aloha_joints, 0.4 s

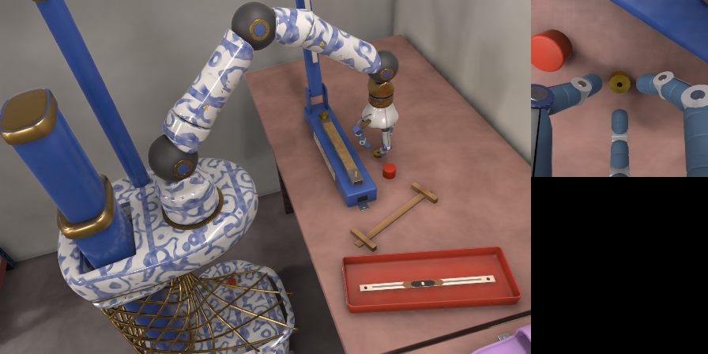R joints -16 44 -22 86 19 54 -96, 590 18 824, 0 1 -100, 10 99 1, 38, tips 0 -27 146, 23 14 146, -23 14 146. Torso joints 460. Camera 130 -788 1662, 11 70 -71, 94 -30 -15
[-0.284, 0.767, -0.383, 1.501, 0.338, 0.937, -1.672, 0.27, 0.000, -0.027, 0.146, 0.023, 0.014, 0.146, -0.023, 0.014, 0.146, 0.460]

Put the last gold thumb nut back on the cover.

[-0.270, 0.814, -0.361, 1.509, 0.350, 0.883, -1.679, 0.27, 0.000, -0.028, 0.146, 0.024, 0.013, 0.146, -0.023, 0.014, 0.146, 0.460]
